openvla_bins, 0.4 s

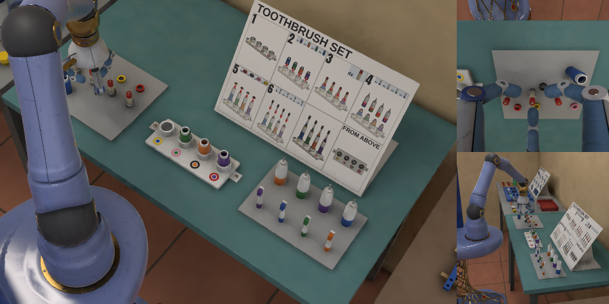R -319 -165 1611, -4 58 82, -41 -75 51, 38, tips 0 -27 133, 24 13 132, -23 14 133. Base. Camera 2186, 4 -57 -82

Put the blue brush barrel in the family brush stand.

73 108 152 128 128 128 68 128 128 128 128 128 128 128 128 128 128 128 128
